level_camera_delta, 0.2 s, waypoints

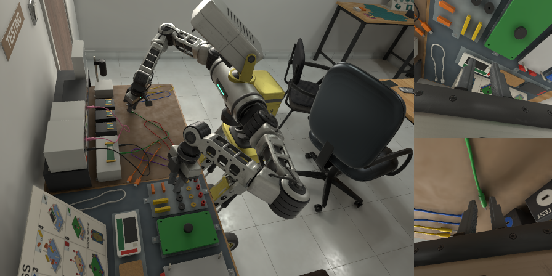R -235 877 1068, -27 95 15, -48 0 -88, 21. L 8 717 525, -22 97 -14, 54 0 -84, 26. Base. Camera 902, 11 69 72, 99 -15 0

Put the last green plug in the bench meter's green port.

R499509499500500500500 L501500500501501498500 B500500500
